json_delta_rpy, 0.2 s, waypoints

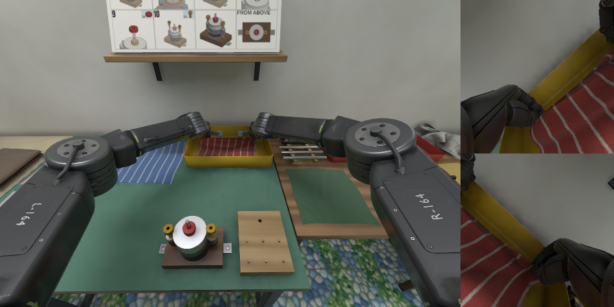R 751 -99 40, 25 0 -97, 97 1 25, 0, tips 15 42 102, 18 52 104, 5 45 105, -11 45 102, -23 47 92. L 750 99 40, 25 0 -97, -97 0 -25, 0, tips 10 -49 100, 20 -46 106, 3 -61 105, -11 -48 102, -23 -49 92. Base. Head 0 40. Camera 140 0 472, 76 0 -65, 0 -100 0

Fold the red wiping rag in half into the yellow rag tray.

{"right": {"position": {"x": 18.0, "y": -1.0, "z": -14.6}, "rotation": {"roll": -0.1, "pitch": -0.5, "yaw": -0.1}, "thumb": {"thumb_x": 1.1, "thumb_y": 19.7, "thumb_z": -11.9}, "index": {"index_x": -0.9, "index_y": -10.0, "index_z": -3.6}, "middle": {"middle_x": -0.2, "middle_y": -9.1, "middle_z": -4.5}, "little": {"little_x": 0.1, "little_y": 0.0, "little_z": 0.0}}, "left": {"position": {"x": 17.4, "y": 1.7, "z": -15.3}, "rotation": {"roll": 0.1, "pitch": -0.4, "yaw": 0.1}, "thumb": {"thumb_x": 6.5, "thumb_y": -16.6, "thumb_z": -10.1}, "index": {"index_x": -4.1, "index_y": 18.2, "index_z": -8.3}, "middle": {"middle_x": 0.1, "middle_y": 5.8, "middle_z": -1.9}, "ring": {"ring_x": 0.0, "ring_y": 0.1, "ring_z": 0.0}, "little": {"little_x": 0.1, "little_y": 0.0, "little_z": 0.0}}, "base": {"forward": 0.1, "left": -0.2, "turn_left": 0.0}, "head": {"pan": -0.1, "tilt": 0.0}}
